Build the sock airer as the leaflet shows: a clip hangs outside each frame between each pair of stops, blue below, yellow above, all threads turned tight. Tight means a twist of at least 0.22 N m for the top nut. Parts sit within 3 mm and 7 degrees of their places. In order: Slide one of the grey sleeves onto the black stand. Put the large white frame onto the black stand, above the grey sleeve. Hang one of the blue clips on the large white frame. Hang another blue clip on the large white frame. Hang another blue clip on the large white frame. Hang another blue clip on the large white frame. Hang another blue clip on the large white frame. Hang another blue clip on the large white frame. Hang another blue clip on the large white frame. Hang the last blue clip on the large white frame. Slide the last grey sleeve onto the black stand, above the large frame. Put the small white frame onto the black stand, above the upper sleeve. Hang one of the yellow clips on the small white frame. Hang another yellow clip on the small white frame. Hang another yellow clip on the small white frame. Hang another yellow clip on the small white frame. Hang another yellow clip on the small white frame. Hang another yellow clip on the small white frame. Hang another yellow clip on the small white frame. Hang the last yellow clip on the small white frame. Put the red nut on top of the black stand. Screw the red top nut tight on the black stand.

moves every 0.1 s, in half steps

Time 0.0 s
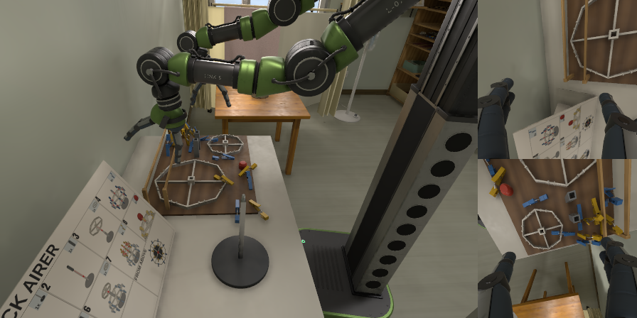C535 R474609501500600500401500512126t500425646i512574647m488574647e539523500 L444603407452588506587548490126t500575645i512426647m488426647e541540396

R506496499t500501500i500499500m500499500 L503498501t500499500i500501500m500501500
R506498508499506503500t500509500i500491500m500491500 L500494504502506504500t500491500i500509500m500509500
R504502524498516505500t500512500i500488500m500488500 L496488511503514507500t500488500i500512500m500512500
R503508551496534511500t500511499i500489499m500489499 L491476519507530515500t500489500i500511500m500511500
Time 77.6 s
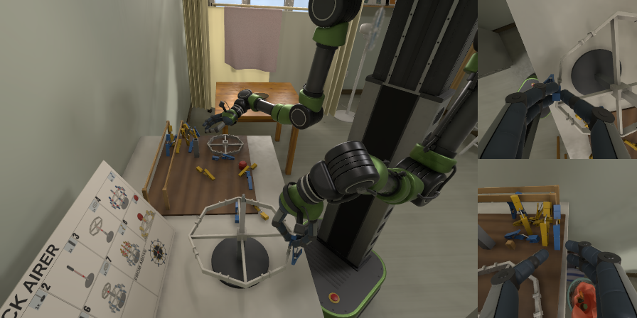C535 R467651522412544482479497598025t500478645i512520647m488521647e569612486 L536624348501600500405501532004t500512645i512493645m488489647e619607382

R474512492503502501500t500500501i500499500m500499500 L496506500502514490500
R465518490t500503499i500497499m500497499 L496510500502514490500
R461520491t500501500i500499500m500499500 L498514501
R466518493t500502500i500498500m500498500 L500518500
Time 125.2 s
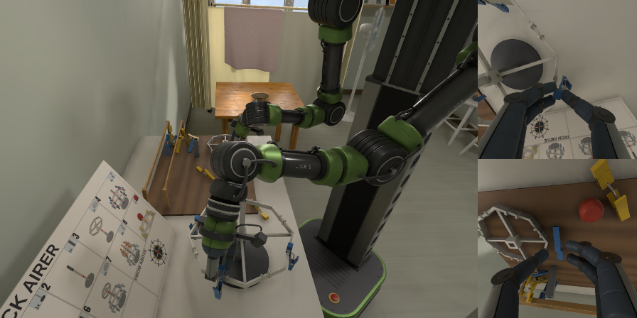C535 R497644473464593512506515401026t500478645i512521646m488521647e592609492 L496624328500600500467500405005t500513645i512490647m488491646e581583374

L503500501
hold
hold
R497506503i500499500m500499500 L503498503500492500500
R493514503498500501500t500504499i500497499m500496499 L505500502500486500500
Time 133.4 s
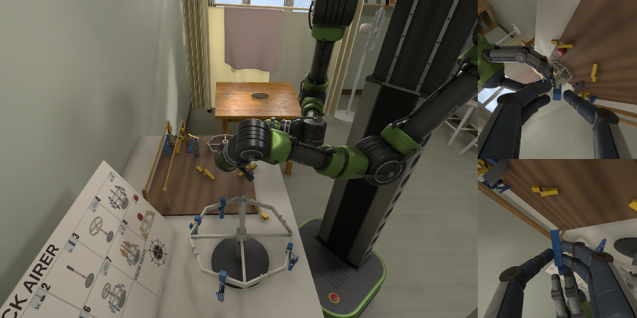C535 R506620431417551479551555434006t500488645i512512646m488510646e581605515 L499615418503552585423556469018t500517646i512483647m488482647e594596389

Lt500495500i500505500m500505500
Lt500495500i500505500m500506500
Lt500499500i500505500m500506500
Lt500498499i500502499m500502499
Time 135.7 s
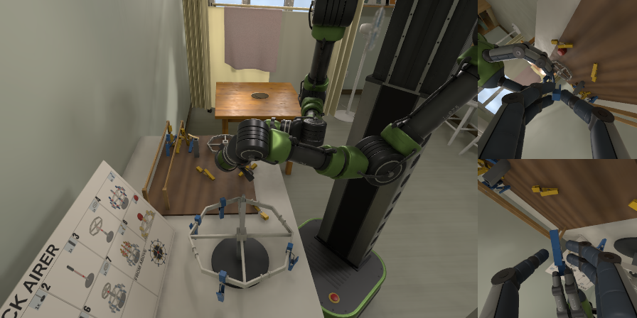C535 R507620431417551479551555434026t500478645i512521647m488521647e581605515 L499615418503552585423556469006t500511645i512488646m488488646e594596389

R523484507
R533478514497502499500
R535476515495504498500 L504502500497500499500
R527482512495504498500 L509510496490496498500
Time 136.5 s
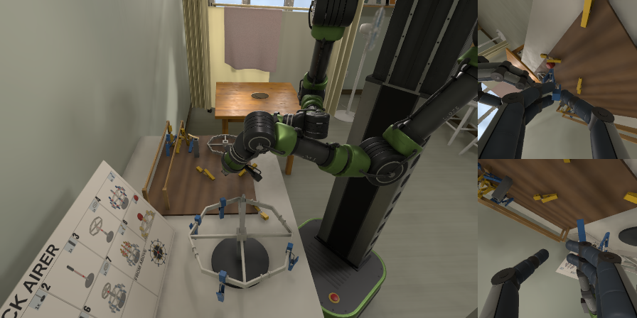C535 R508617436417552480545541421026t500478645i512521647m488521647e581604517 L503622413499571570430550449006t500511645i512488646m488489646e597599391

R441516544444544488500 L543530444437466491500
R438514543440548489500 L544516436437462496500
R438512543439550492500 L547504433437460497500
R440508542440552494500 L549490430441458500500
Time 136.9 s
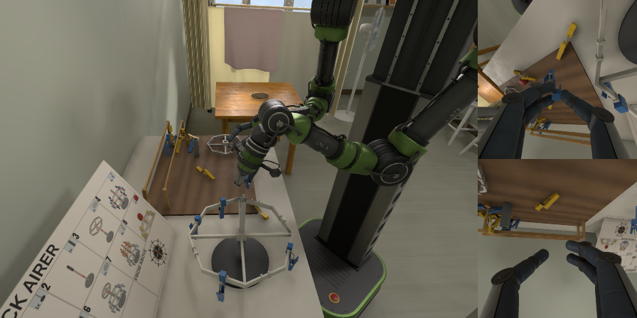C535 R497620444416552485521506402026t500478645i512521647m488521647e589606511 L510625402489592538446527420006t500511645i512488646m488489646e604603396

R443506543441552496500 L550480427444458503500
R445504542442552498500 L542480433454462505500
R445502544443552499500 L534490443465470505500
R445502544443554499500 L520504461477482504500
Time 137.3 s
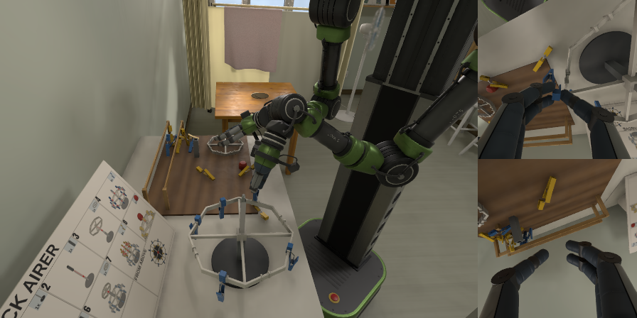C535 R487621452413549494490471405026t500478645i512521647m488521647e591608501 L517623390481598510465503407006t500511645i512488646m488489646e611605398

R444500545444554501500 L508512474
R444500545444554501500
R444500547444554501500
R447500548444554501500 L502500499
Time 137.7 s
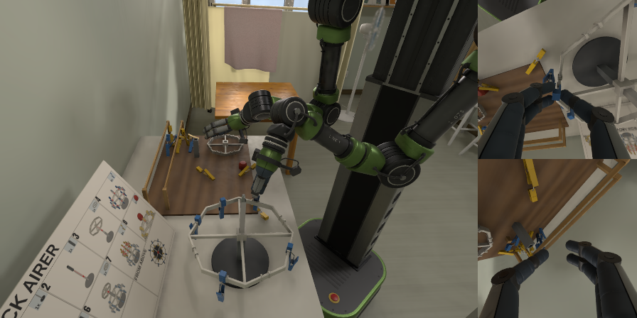C535 R476621460413549506462442428026t500478645i512521647m488521647e587610491 L517624387481598507466500406006t500511645i512488646m488489646e612606398

R448500550444556503500
R446500551444556503500
R443500550444556501500
R443500550443554499500
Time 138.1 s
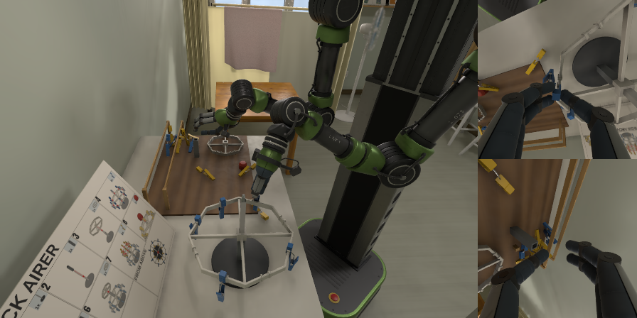C535 R466622469416552518445423468026t500478645i512521647m488521647e579612484 L517625387481598507466500406006t500511645i512488646m488489646e612606398

R443502550445554499500
R446504551444554497500
R446504551444552497500
R445504549441552496500
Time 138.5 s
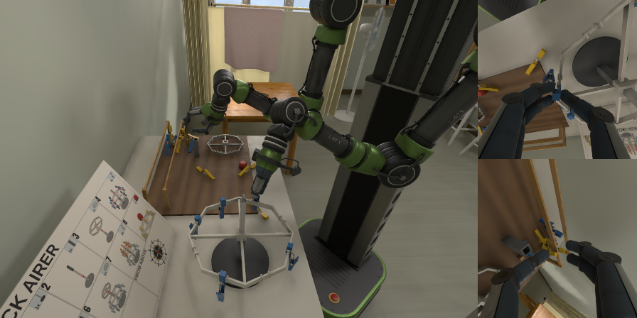C535 R457623478424561525441421514026t500478645i512521647m488521647e567612480 L517625387481598507466500406006t500511645i512488646m488489646e612606398

R445506549442550493500
R449506547440550489500
R451508546440548488500
R453508543439546486500
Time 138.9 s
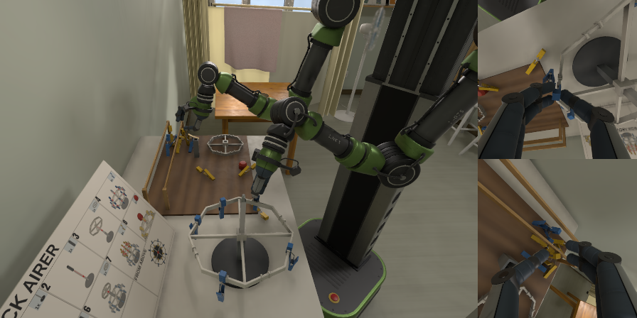C535 R447625486436574522447437558026t500478645i512521647m488521647e554610481 L517625387481598507466500406006t500511645i512488646m488489646e612606398

R456510539438544484500
R461510535437544482500
R465510529436542480500
R469508525436540479500
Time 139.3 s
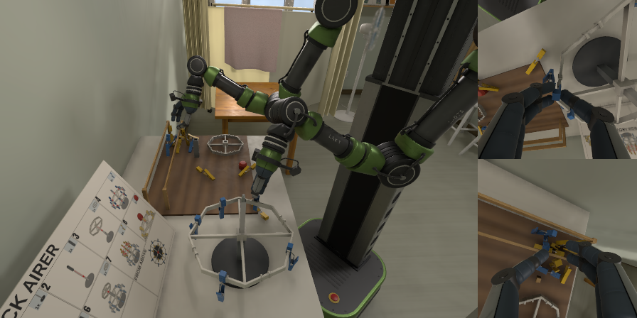C535 R441628491448585509460466585026t500478645i512521647m488521647e542606487 L517625387481598507466500406006t500511645i512488646m488489646e612606398

R475508522437538476500
R478508519436536474500
R481506515436536474500
R483504512438534473500
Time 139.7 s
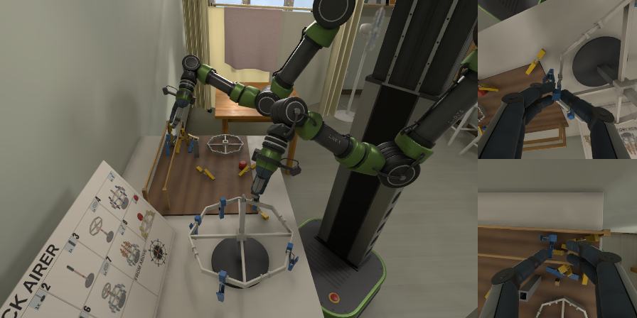C535 R436630494462591482482512598026t500478645i512521647m488521647e534602494 L517625387481598507466500406006t500511645i512488646m488489646e612606398

R489502509440532474500
R492502506451526478500
R495500504464518483500
R499498503479510492500
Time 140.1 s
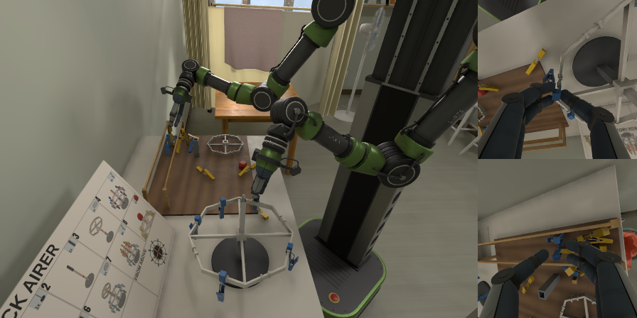C535 R434630495470587461499540591026t500478645i512521647m488521647e531600499 L517625388481598507466500406006t500511645i512488646m488489646e612606398

hold
R502498499
hold
hold
R501502497501500497500 L504500498502496499500
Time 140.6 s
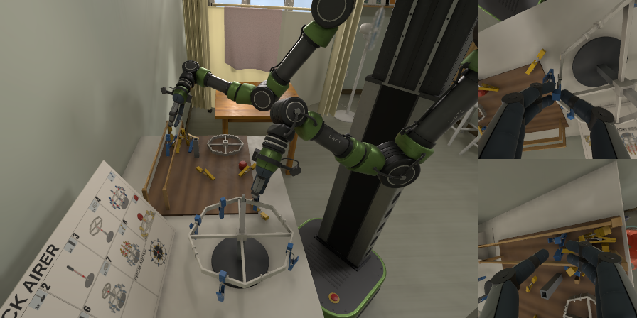C535 R434630495470586459500543590026t500478645i512521647m488521647e530599500 L517625387481598507466500406006t500511645i512488646m488489646e612606398

R500506496 L503500497503494497500
R499512492502498495500 L502504495504494494500
R498516490501496493500 L501506493504494494500
R495520489502496490500 L502510495
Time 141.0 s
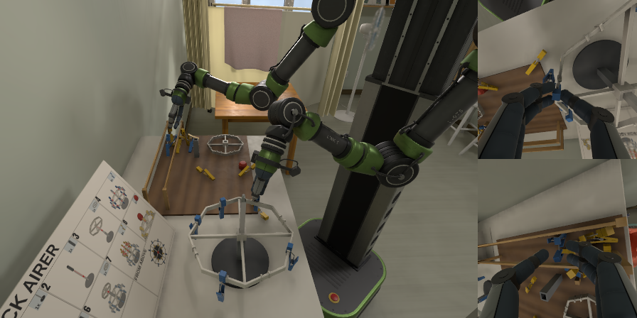C535 R434632494473587460501542591026t500478645i512521647m488521647e529599500 L517625387483598508469503405006t500511645i512488646m488489646e611605398

R495522489502496490500 L501512497
R496522491501496488500 L502514499500498500500
R496522491501496488500 L502516499
R498520490502496490500 L502514499t500493497i500508497m500506498
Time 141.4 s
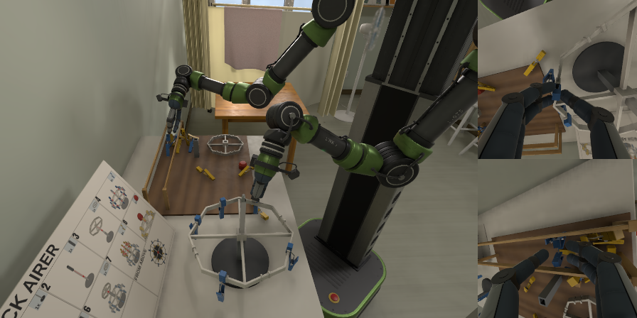C535 R433637492480589460501541591026t500478645i512521647m488521647e525596500 L517628386484598508471503404006t500511645i512488646m488489646e611605398

R496520491503498492500 L502514499
R496518491503498497500 L502510499500498500500
R497518493501500502500 L502506499
R496514491500502511500
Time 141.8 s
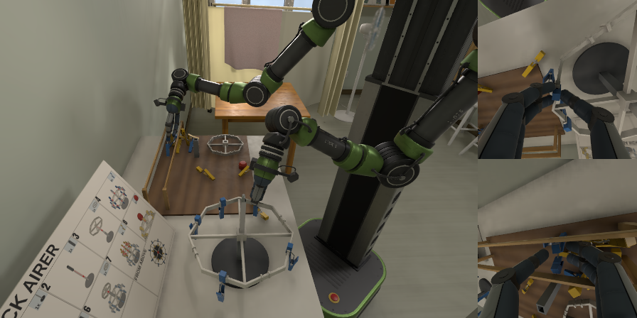C535 R432641491483590461501540592026t500478645i512521647m488521647e523595500 L517630386484598508472503404006t500511645i512488646m488488646e611606398

R496512491499506518500
R497508493498510521500
R499506494497510519500
hold
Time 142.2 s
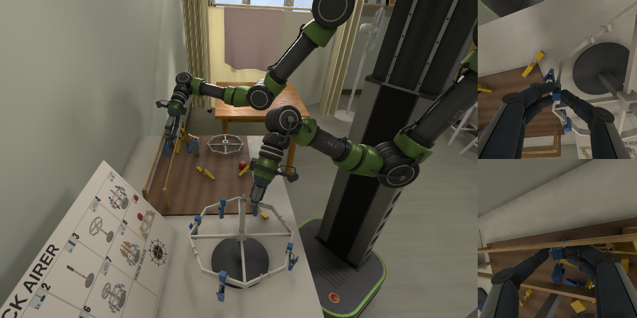C535 R430643489472588461501541591026t500478645i512521647m488521647e528598498 L517630386484598508472503404006t500511645i512488646m488488646e611606398

hold
hold
hold
Rt500503501i500496500m500495500 Lt500495498i500506497m500505498
